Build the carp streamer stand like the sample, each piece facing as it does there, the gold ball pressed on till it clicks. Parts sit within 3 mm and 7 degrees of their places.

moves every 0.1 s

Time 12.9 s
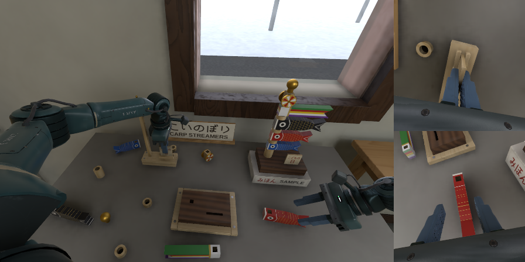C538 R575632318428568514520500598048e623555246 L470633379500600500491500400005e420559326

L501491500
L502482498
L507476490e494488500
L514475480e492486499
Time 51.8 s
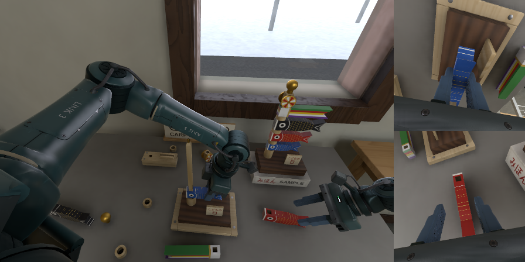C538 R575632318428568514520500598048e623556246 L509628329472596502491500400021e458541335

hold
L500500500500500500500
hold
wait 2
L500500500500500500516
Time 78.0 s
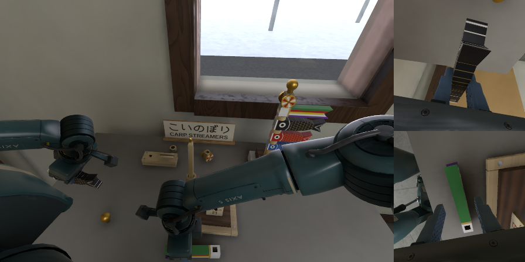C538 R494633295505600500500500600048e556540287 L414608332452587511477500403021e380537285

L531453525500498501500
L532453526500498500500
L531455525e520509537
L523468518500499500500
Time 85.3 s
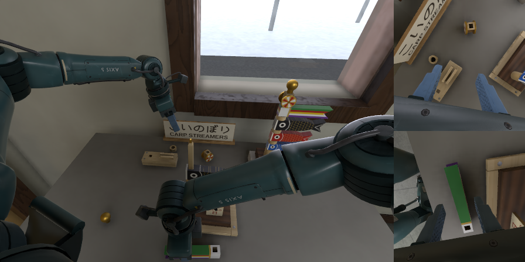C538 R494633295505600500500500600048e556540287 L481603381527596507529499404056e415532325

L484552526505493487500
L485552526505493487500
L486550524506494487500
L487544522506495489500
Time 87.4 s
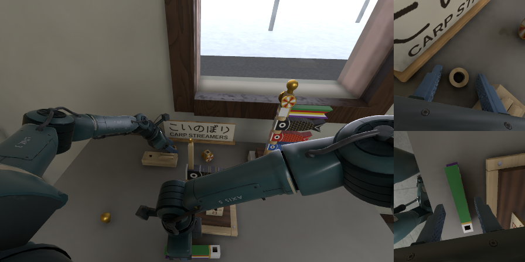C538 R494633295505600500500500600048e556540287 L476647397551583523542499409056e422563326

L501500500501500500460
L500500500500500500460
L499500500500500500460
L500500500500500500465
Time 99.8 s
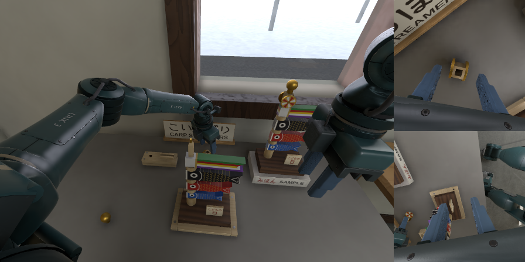C538 R554569298493600500492500400037e613508251 L513633384514598511559500420058e451549335

R537492469
R525495479
R514498489
R505500496
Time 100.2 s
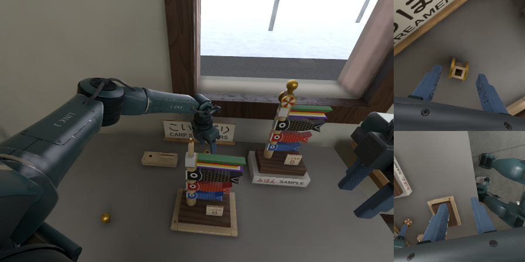C538 R564567290493600500492499400037e622510238 L513633384514598511559500420058e451549335

R501500499
hold
hold
L500507500500501500500
L499515500
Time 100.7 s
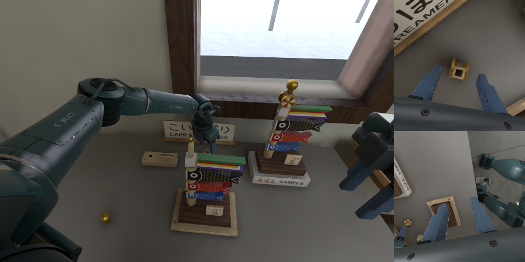C538 R564567290493600500492499400037e622510238 L512634384514598511559500419058e451550335

L499523499500501500500
L500526499500501500500
L500523499
L500517500
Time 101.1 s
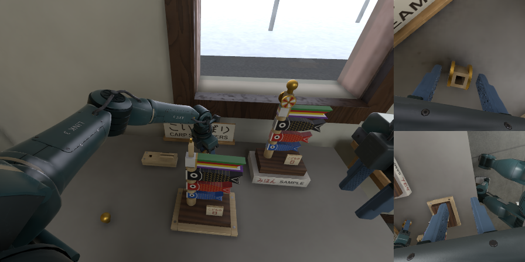C538 R564567290493600499492499400037e622510238 L512644384514599510558500418058e454556334

L500509500
hold
hold
L500500500500500500460
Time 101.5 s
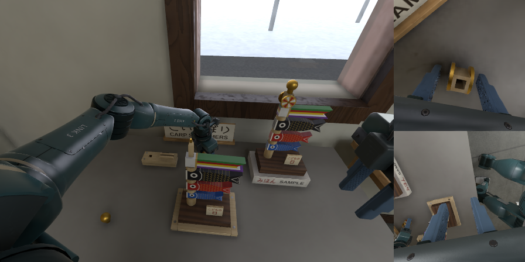C538 R564567290493600499492499400037e622510238 L512646384514598510558500418058e455558333

L500500500500500500460
L500500500500500500460
L500500500500500500460
L500500500500500500463
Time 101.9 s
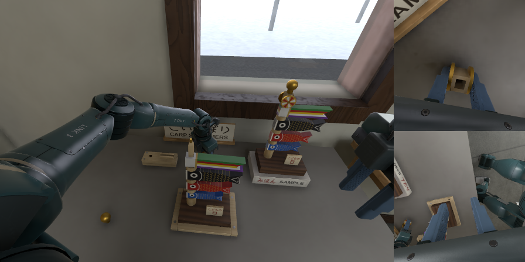C538 R564567290493600499492499400037e622510238 L512646384514598510558500418032e455558333

hold
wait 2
L500492500
L500482499
L498470497500502500500
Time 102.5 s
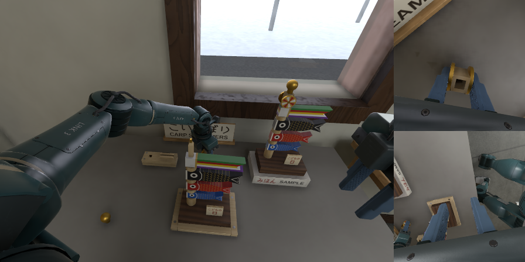C539 R564567290493600499492499400037e622510238 L512643383514598510558500418031e453555334

L497461493500504500500
L493454485499507500500e474469502
L489451477499510500500e469465500
L487450471500513500500e464467495
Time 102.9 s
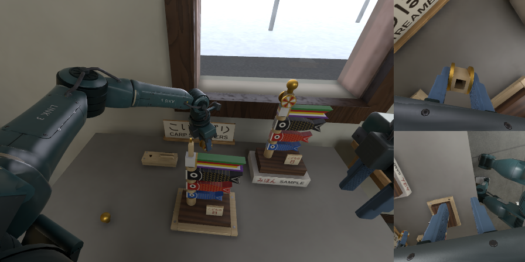C539 R564567290493600499492499400037e622510238 L509623377515598509549500413031e442542334

L485451467500514500500
L484451466499515500500
L485451466499515500500
L485451466499515501500
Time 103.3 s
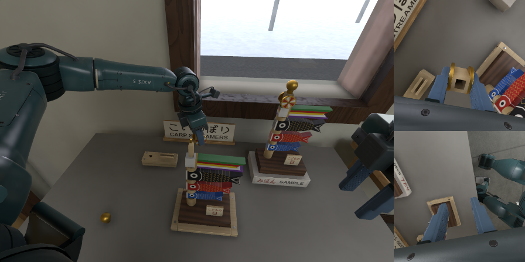C538 R564568290493600499492499400037e622510238 L503602363517598506529500404031e426532330

L484450466499515501500
L484450466500515500500
L484451466500515500500
L485453468499515500500e482486486
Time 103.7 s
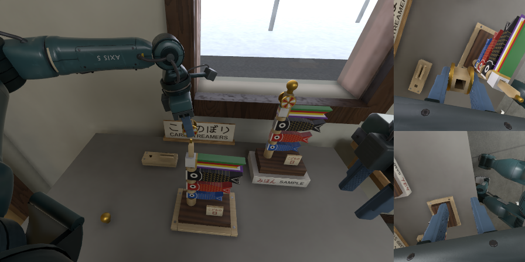C538 R564568290493600499492499400037e622510238 L496580348518598502507501400031e414525323

L487457471499513501500e486487488
L490469478499510501500e492491492
L494481486499507500500
L497491494
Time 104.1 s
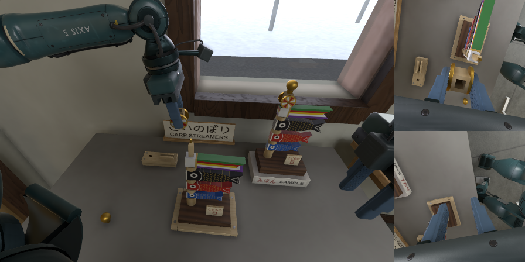C538 R564568290493600499492499400037e622510238 L491566338517598499492500400031e410521319

hold
hold
L501500500
L501500499
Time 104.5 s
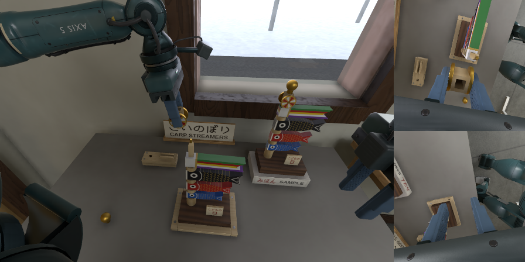C538 R564568290493600499492499400037e622510238 L491565338517598498491500400031e409521319

L505501494
L510503489500501501500
L515505484
L517508482500501501500
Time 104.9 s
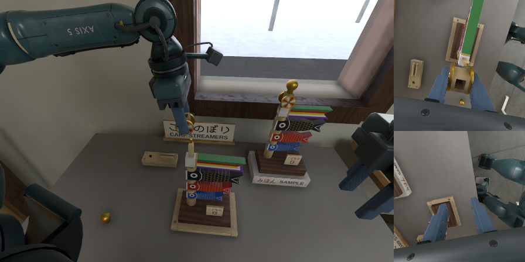C538 R564568290493600499492499400037e622510238 L496567332516599498490500400031e412520320

L512513487
L504516495
L500517499
L499518500
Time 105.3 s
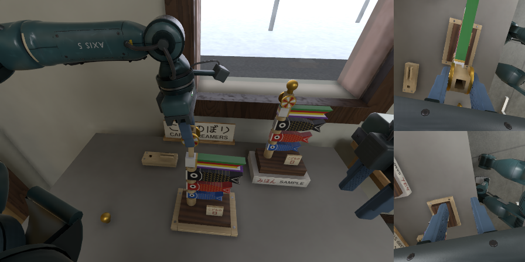C538 R564568290493600499492499400037e622510238 L498574330516599498490500401031e415521322

L500519500
L500519501
L500517500
L499514500
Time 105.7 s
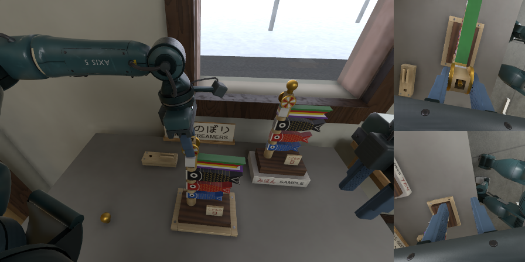C538 R564568290493600499492499400037e622510238 L498582330516599498490500401031e414525323

L499508500
hold
hold
L500500500500500500516
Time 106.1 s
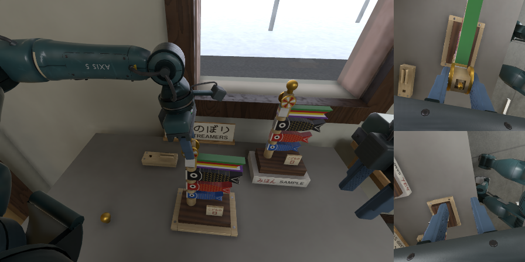C538 R564568290493600499492499400037e622510238 L498583330516599498490500401033e414526323

hold
hold
hold
L500498500
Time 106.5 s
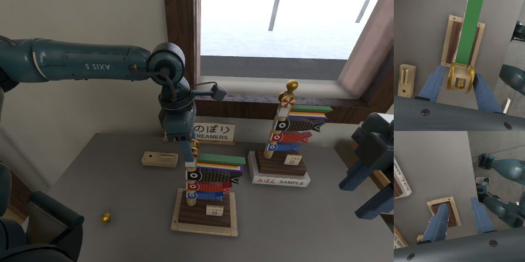C538 R564568290493600499492499400037e622510238 L498583330516599498490500401047e414526323

L499492500
L497485501
L489478503500499500500
L479479505500497500509
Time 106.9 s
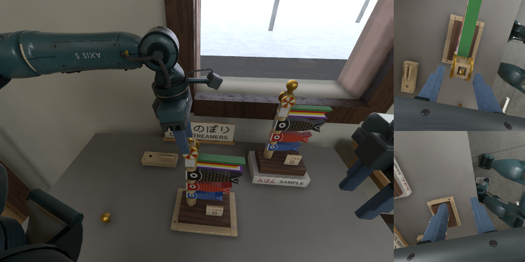C538 R564568290493600499492499400037e622510238 L494575331516599498491500400048e412524321

L468500509500494499500
L459524513500492499500
L455535515500491499500
L455536514500491498500
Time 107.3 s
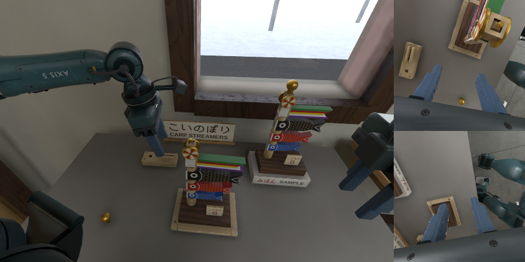C539 R564568290493600499492499400037e622510238 L477585336519598500503500400056e398532311

L455536511501491498500
L455537507501490499500
L456539501500490499500
L457540494500490499500
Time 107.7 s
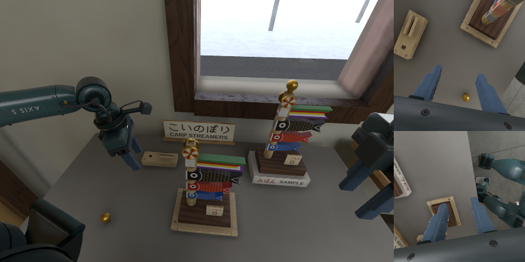C538 R564568290493600499492499400037e622510238 L457602338521598503518499402056e385541295

L460540487501490499500e480514455
L462539481501491499500e483515454
L465538476501491498500e487509454
L467539472501491499500e489503454
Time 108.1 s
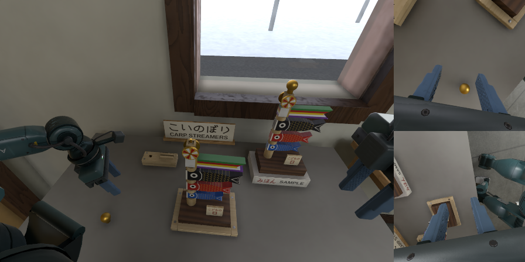C538 R564568290493600499492499400037e622510238 L441620328523597508532500405056e377546275

L469537472500491499500e493502459
L472532475500492499500e496502464
L479524482500495500500
L487515488500497500500
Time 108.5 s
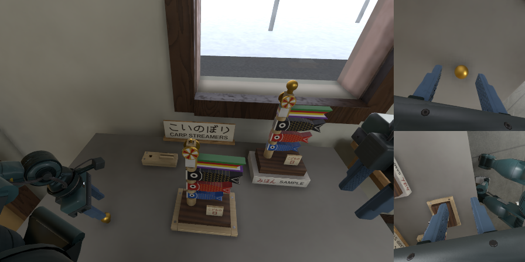C538 R564568290493600499492499400037e622510238 L431632319523597510541500409056e376547260

L494507495
L498502499500499500500
hold
hold
L502506499e500497507
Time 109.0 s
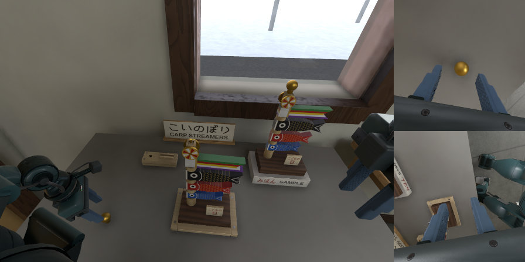C538 R564568290493600499492499400037e622510238 L429633318523597511542500409056e375547258

L503513499e500492516
L504521499e501490525
L504525499e503490532
L503522499e504492529
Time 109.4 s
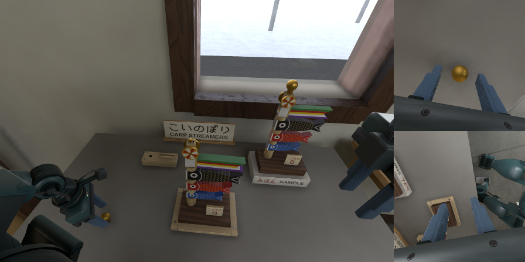C538 R564567290493600500492499400037e622510238 L431642317523597511542500409056e376543269

L503516500e504496523
L501509500e503499512
Le500499503
hold
